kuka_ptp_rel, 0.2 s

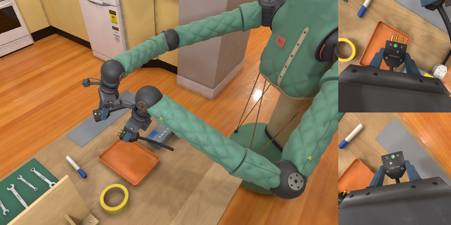R joints 74 18 -65 73 -129 90 46, 1014 -42 114, 37 -4 -93, 1 -100 5, 54. L joints 61 30 -48 92 58 -90 4, 930 126 127, 35 -24 -91, -65 -75 -5, 54. Torso joints 536. Camera 984 719 792, -24 -68 -70, -94 34 -1

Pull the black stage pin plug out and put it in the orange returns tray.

R: PTP_REL {A1 -0.45, A2 -2.06, A3 -0.39, A4 -2.86, A5 -4.28, A6 0.39, A7 10.63}
R: GRIP(44.3)
L: PTP_REL {A1 -0.70, A2 -0.01, A3 0.40, A4 -0.22, A5 -2.72, A6 0.13, A7 5.95}
L: GRIP(44.6)
